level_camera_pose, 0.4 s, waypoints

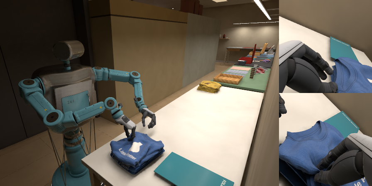R -60 540 766, 4 100 6, 85 0 -52, 1, tips 15 36 126, 22 52 126, 1 53 126. L 39 529 872, -27 41 -87, -96 0 30, 17, tips 15 -31 124, 21 -62 126, 4 -62 125. Base. Camera 1413, 0 34 94, 100 1 0
R485635441504600506585500448001t500500500i500500500m500500500 L510632468473541413404500530017t500500500i500500500m500500500 B500500500

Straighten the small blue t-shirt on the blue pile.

R485636441503600504585500448000t504536483i496477489m504488493 L510632468473541413404500530016i501500500
